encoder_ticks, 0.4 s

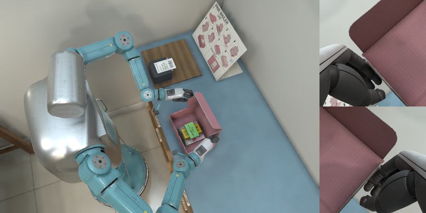R joints 57 67 -85 110 -42 -33 116, 550 -262 160, 66 19 -72, 69 20 69, 9, tips 15 34 124, 21 58 125, 4 59 125. L joints 84 17 -118 102 -16 -73 117, 551 -10 161, 66 -19 -72, -69 20 -69, 9, tips 15 -35 124, 21 -59 126, 4 -59 125. Torso joints 391. Base. Camera 207 -544 1354, 14 42 -90, 92 -40 -4
2694,2805,1079,3301,1564,1671,3371,9,15,34,124,21,58,125,4,59,125,3006,2245,701,3213,1866,1216,3374,9,15,-35,124,21,-59,126,4,-59,125,391,0,0,2048

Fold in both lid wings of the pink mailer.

2664,2847,1126,3236,1444,1759,3508,10,15,34,125,21,60,126,4,60,125,3030,2331,670,3248,1829,1260,3406,10,15,-35,124,21,-61,126,4,-59,125,391,0,0,2048
